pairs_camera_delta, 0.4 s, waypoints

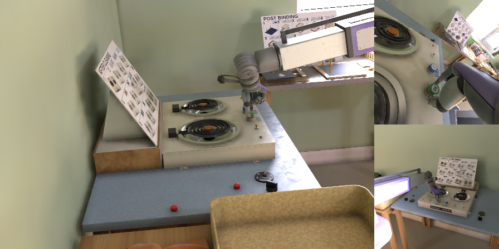R 223 -44 1520, 8 92 38, 35 -39 85, 10, tips 17 25 122, 15 68 123, 7 33 70, -8 29 64, -17 31 56. Base. Camera 662, -8 -92 -39

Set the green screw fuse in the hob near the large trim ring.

position x=-1 y=+0 z=+0 rotation rx=-4.6 ry=-52.7 rz=-21.9 grip=+9 thumb thumb_x=-2 thumb_y=-6 thumb_z=+0 index index_x=+0 index_y=+7 index_z=+0 middle middle_x=+0 middle_y=+0 middle_z=+6 ring ring_x=+0 ring_y=+0 ring_z=+3 little little_x=+0 little_y=+0 little_z=+6 | base forward=+0 left=+0 turn_left=+0.0
